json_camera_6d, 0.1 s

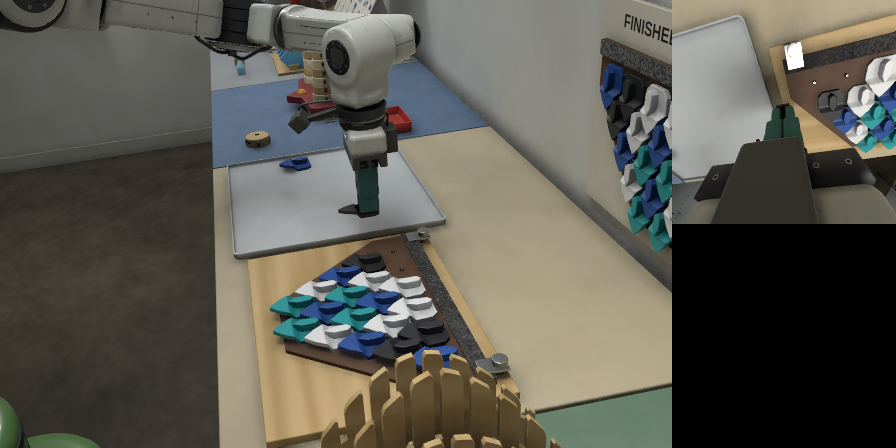R 48 -34 999, 9 87 49, 13 48 -87, 6. Base. Camera 1334, -10 -87 -48
{"arm": {"position": [0.048, -0.034, 0.999], "rotation": [0.987, -0.142, 0.070, 0.130, 0.475, -0.870], "gripper": 0.006}, "base": [0.000, 0.000, 0.000]}

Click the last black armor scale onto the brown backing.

{"arm": {"position": [0.072, -0.004, 0.950], "rotation": [0.985, -0.154, 0.079, 0.144, 0.473, -0.869], "gripper": 0.000}, "base": [0.000, 0.000, 0.000]}
